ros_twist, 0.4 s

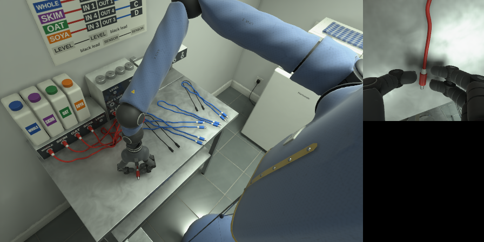R 579 118 18, -4 4 -100, -63 -77 -1, 23, tips 0 -24 159, 15 22 160, -15 22 160. Base. Camera 244 390 898, 31 -55 -77, -80 -59 10

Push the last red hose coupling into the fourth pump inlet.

twist: {linear: {x: -0.004, y: -0.003, z: -0.039}, angular: {x: 0.00, y: 0.00, z: 0.00}}
gripper: {position: 0.018}
thumb: {thumb_x: 0.000, thumb_y: 0.007, thumb_z: -0.001}
index: {index_x: 0.000, index_y: -0.006, index_z: -0.001}
middle: {middle_x: 0.000, middle_y: -0.006, middle_z: -0.001}
cmd_vel: {linear: {x: 0.000, y: 0.000}, angular: {z: 0.000}}
